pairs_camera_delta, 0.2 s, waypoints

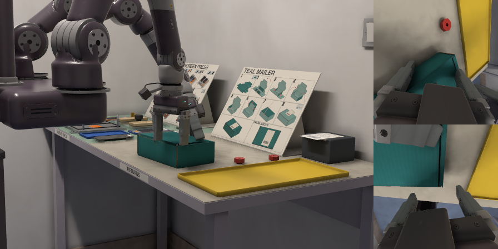R -45 39 1471, -1 99 16, 74 11 -66, 90. L 38 52 1590, 30 88 -36, -2 -37 -93, 94. Base. Camera 352, 1 -99 -15

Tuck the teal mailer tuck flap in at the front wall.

R: position x=-12 y=-2 z=-9 rotation rx=+0.0 ry=+0.1 rz=+0.1 | L: position x=+0 y=+8 z=+1 rotation rx=+0.3 ry=-0.2 rz=+0.2 grip=-1 | base forward=+0 left=+0 turn_left=+0.0
